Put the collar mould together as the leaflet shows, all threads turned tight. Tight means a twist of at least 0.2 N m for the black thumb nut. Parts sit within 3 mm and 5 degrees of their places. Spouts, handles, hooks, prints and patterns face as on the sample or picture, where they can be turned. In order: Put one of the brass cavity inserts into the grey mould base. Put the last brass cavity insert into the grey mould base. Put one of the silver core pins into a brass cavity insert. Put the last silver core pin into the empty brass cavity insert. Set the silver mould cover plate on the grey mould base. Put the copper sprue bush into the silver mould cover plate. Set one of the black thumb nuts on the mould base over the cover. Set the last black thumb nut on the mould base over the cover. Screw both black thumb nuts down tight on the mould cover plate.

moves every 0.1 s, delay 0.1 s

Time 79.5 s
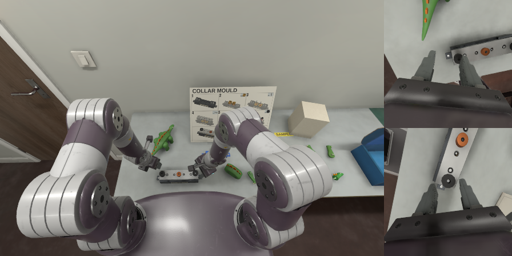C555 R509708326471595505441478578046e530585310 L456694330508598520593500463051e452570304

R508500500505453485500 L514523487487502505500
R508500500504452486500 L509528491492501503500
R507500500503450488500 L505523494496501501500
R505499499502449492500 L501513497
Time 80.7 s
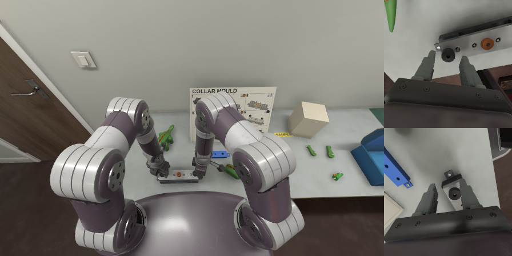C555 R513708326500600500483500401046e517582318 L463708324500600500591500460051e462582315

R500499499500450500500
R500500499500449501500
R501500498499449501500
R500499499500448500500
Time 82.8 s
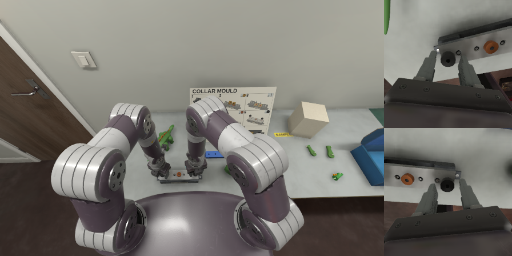C555 R506710325501600501596499528046e511584316 L463713325499600501591501460047e462587315

R501508499
R501505499
R500501499
hold
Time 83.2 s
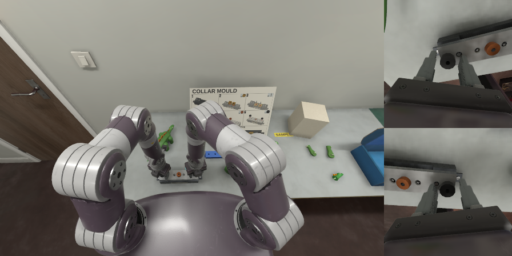C555 R506715325501600500596499528046e511588316 L463714325499600501591501460047e462588314

hold
R501500499501523500476 L500500499500523500475
R501500499501546500500 L500500500500545500500
R501499499500553500500 L501499499499553500500
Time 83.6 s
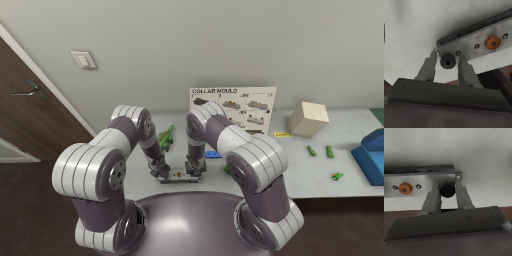C555 R506715325501600501600499505028e511588315 L463714325499600501580501440030e462588314

R501499499500554500500 L501499500499554500500
R501499499501554500500 L501499500500554500500
R501499499501554500500 L501499499499554500500
R501499499501554500500 L501499499499554500500
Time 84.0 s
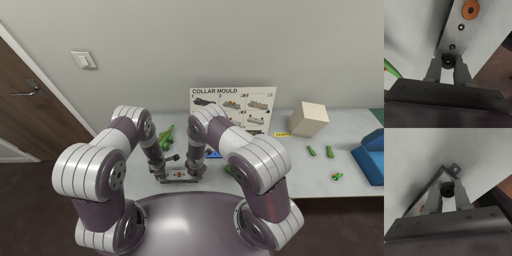C555 R506715326501600500572500431027e513589314 L463714325499600501510501401027e462588314

R501499499501554500500 L501499499499553500500
R501499499501553500500 L501499499499553500500
R501499499501553499500 L501499499499554501500
R502499499501553499500 L501499499499554501500
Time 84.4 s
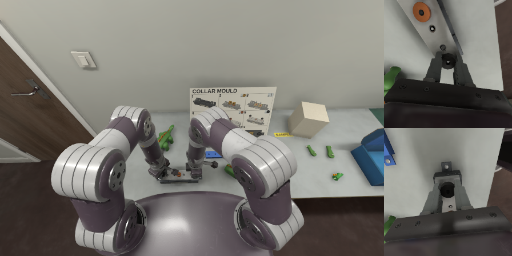C555 R506715325501600500499500400027e514589312 L463714325500600502434501425027e462588314

R501499499501554500500 L501499499499554501500
R501499499501554499500 L501499499499553501500
R502499499501555499500 L501499499499554501500
R502499499501554499500 L500499499499554501500
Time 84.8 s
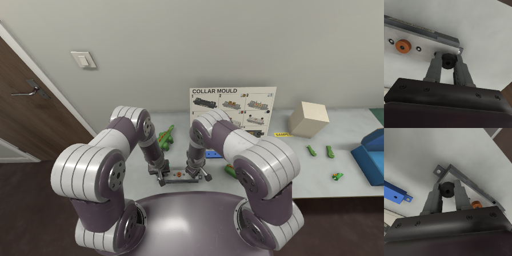C555 R506715325500600499426500433027e515590311 L463714325501600501400501497027e462588314

R501499499501553499500 L500499499499553502500
R501499499501554499500 L500499499499554502500
R502499499501554499500 L500499499500553502500
R502499499501554499500 L500499499500553501500
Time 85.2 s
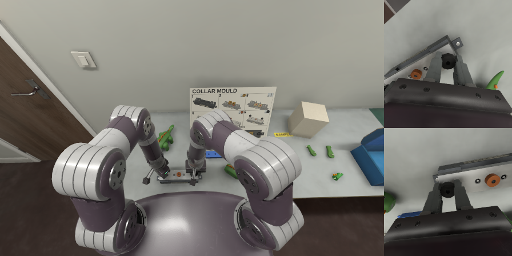C555 R506715325500600500400500509027e515590310 L463714325501600501430500571027e462588314

R501499499500553499500 L500499499500553501500
R501499499500554499500 L500499500500554501500
R501499499500554499500 L500499500500553501500
R501499499500554499500 L500499500500553501500
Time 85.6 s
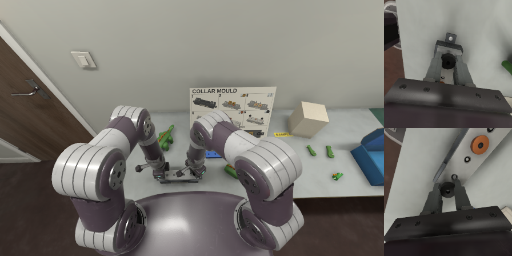C555 R505715326500600500438500579027e515590310 L463714325500600500504500600027e461588315

R501499499501554499500e506504489 L500499500500554501500e505497523
R501499499501553499500 L500499500500553501500
R501499499501554500500 L500499500500553501500
R501499499501554500500 L500499501500554501500
